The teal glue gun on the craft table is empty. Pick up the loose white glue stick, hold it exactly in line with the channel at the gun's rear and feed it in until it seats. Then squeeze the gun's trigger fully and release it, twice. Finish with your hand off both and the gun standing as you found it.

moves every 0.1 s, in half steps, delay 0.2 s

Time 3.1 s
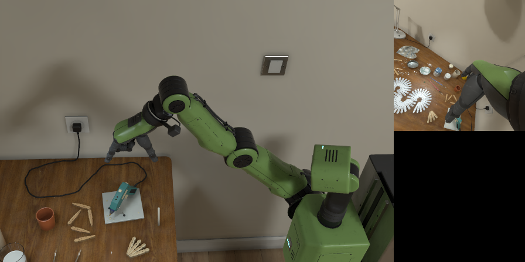C544 R469716450499600500400499492072t515488623i515606624m506544574r490540566e539722469

R498450499e503450499
R498450499e503452499
R500452500e497456501
R500452500e497456501
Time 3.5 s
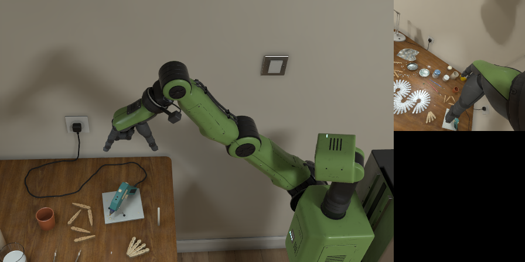C544 R469705450499600500400499492072t515488623i515606624m506544574r490540566e540711469

R498448499e503450499
R498448499e504450500
R501450498e500454500
R498450499e500452500
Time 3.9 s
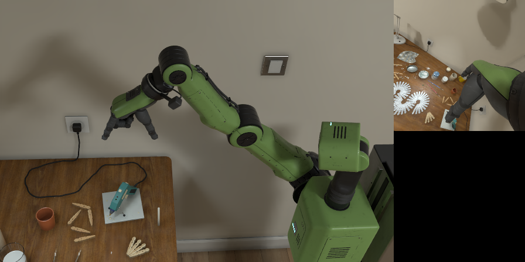C544 R469696450499600500400499492072t515488623i515606624m506544574r490540566e539701469

R498454499e498454499
R500450500e502452501
R500450500e500452500
R500450500e502452501
